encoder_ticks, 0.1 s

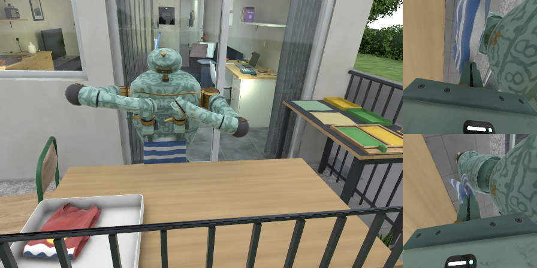R joints 126 26 -101 122 -83 94 147, 337 -68 899, -37 -1 -93, -93 -7 37, 3. L joints 95 26 -70 127 156 -127 64, 322 71 898, -36 -4 -93, -93 -6 36, 2. Torso joints 174. Base. Camera 1445 94 1461, -90 7 -43, 6 100 4
3482,2343,897,3439,1106,3120,3717,3,3129,2345,1255,3492,3828,605,2772,2,174,0,0,2048

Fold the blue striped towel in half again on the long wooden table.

3446,2339,872,3428,1096,3103,3717,0,3071,2343,1255,3480,3806,585,2757,0,176,0,0,2048
